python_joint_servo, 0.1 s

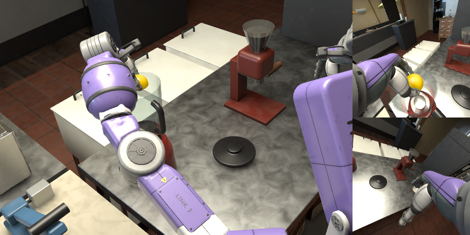R joints 145 25 -67 92 -98 110 -116, 482 -50 409, 0 0 -100, 100 0 0, 96, tips 15 -12 123, 21 106 124, 4 106 125, -13 107 122. L joints -32 136 79 31 109 -75 7, 649 429 368, 12 -33 -94, -97 -23 -4, 45, tips 16 -15 124, 21 -75 126, 3 -75 126, -12 -69 122. Torso joints 428. Camera -298 280 977, 78 4 -62, -2 -100 -9
right.servo_j([2.526, 0.430, -1.166, 1.604, -1.702, 1.914, -2.018])
right.gripper.move(0.096)
right.move_thumb(0.015, -0.012, 0.123)
right.move_index(0.021, 0.106, 0.124)
right.move_middle(0.004, 0.106, 0.125)
right.move_ring(-0.013, 0.107, 0.122)
left.servo_j([-0.557, 2.379, 1.379, 0.539, 1.904, -1.310, 0.122])
left.gripper.move(0.045)
left.move_thumb(0.016, -0.015, 0.124)
left.move_index(0.021, -0.075, 0.126)
left.move_middle(0.003, -0.075, 0.126)
left.move_ring(-0.012, -0.069, 0.122)
torso.move(0.428)

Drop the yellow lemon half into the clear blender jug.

left.servo_j([-0.560, 2.353, 1.374, 0.587, 1.898, -1.291, 0.143])
left.gripper.move(0.030)
left.move_thumb(0.016, -0.033, 0.121)
left.move_index(0.020, -0.063, 0.124)
left.move_middle(0.004, -0.068, 0.124)
